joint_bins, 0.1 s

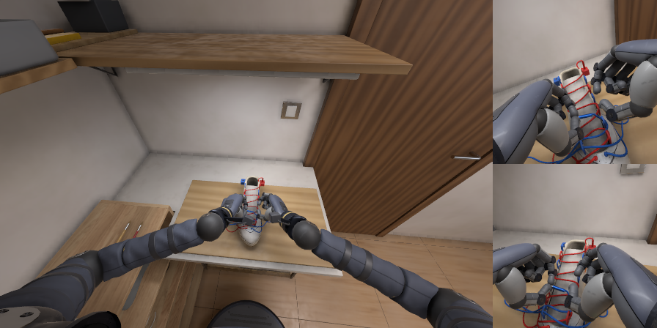R joints 24 39 -62 119 -3 -45 98, 465 -9 998, 19 66 -73, 98 -8 18, 5, tips 17 32 107, 18 62 108, 7 43 74, -10 40 66, -21 39 60. L joints 25 36 -63 121 -3 -63 83, 463 35 977, 20 -38 -90, -98 -2 -21, 0, tips 18 -38 106, 20 -52 108, 7 -44 67, -10 -41 59, -22 -41 54. Torso joints 846. Base. Camera 131 7 1561, 71 6 -70, 8 -100 0

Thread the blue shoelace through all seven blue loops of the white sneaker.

130 124 125 129 121 117 121 13 128 128 128 128 128 128 128 128 128 128 128 128 128 128 128 126 132 133 126 137 142 133 0 128 128 128 128 128 128 128 128 128 128 128 128 128 128 128 128 128 128 128
